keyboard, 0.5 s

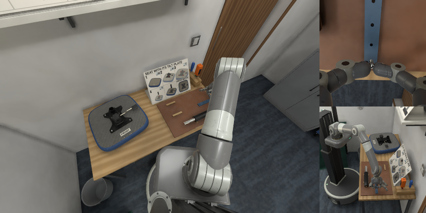R 449 862 647, -1 100 4, -43 -4 90, 3, tips 0 -15 159, 30 105 172, 0 11 161, -30 101 173. Base. Head 5 57. Camera 932, 0 84 54, 100 0 0

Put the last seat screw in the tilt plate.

> a37 r9 s7 x3
